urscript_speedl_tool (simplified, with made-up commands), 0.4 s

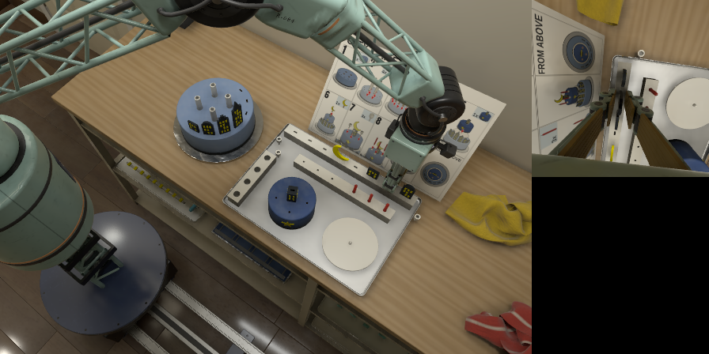R 304 973 509, 0 100 0, -59 0 -81, 21. Base. Camera 1044, -2 88 47, 100 3 0

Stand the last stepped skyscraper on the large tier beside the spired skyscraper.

speedl(in_tool([0.000, 0.000, 0.001, -0.01, 0.00, 0.00]), a=5)
rq_move(245)
set_base([0.000, 0.000, 0.000])
